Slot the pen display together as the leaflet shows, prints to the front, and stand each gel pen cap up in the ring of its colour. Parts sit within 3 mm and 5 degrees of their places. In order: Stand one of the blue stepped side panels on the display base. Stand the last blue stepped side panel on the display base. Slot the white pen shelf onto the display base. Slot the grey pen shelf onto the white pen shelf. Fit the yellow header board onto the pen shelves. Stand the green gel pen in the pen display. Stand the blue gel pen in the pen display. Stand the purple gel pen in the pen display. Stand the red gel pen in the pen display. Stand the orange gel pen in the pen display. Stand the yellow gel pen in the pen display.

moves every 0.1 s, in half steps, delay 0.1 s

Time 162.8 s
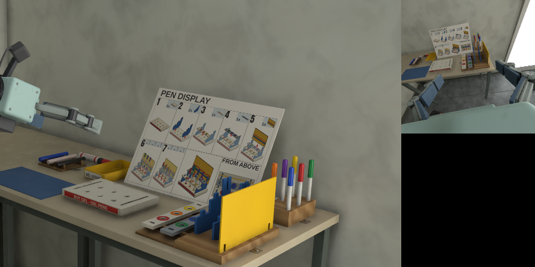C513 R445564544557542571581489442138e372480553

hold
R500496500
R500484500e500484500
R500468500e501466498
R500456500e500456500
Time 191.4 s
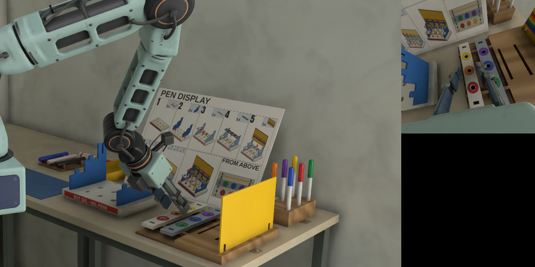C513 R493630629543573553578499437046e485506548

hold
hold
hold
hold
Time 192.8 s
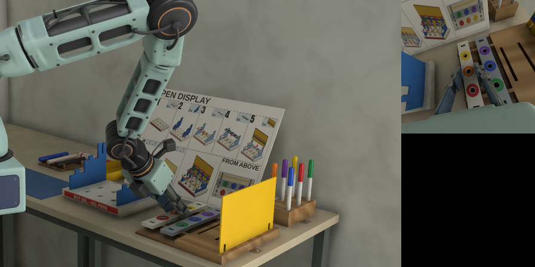C513 R494633629543573554578500437035e487509548

R478480500500512500500e484482528
R466484499499522497500
R454486496498530499500
R447486493500534500500
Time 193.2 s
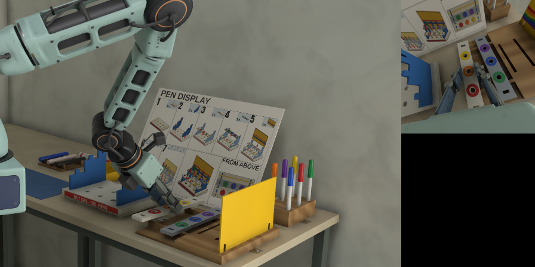C513 R487628629551573546568500426035e483506556

R440486492500536500500
R440486492500536500500
R441486495500536500500
R441488495500536500500
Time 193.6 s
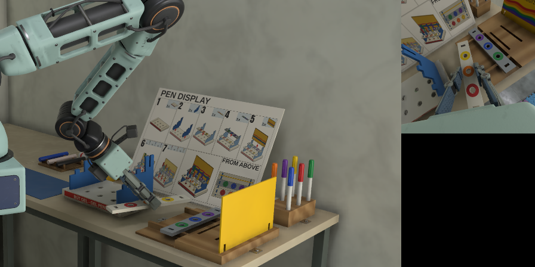C513 R473625627561573532546501411035e478509570

R443488496498538499500
R442486498500538500500
R444486498500536500500
R445488501500536500500
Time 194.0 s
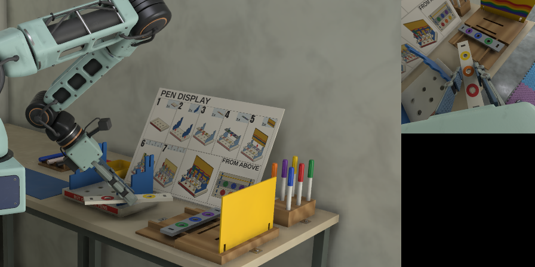C513 R462622626567573516522501403035e473513580

R448488504500536500500
R449488507500536500500e468530545
R452486512500536500500
R456488516500536500500
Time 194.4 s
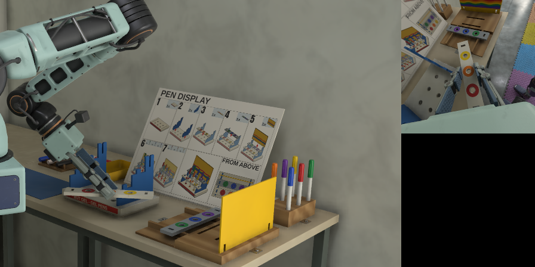C513 R449619628568573494491500400035e464520593

R461488525500536500500e454508542
R466488534500534500500e449492539
R478486547501532498500e441480538
R492488562502530501500e437480537
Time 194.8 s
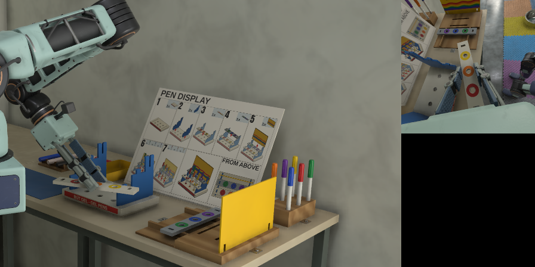C513 R442616635565572476465500406035e453520602

R500490578502532501500e434494538
R504490588503532499500e428510542
R507494583503528499500e434524538
R506498570503522499500e439530533
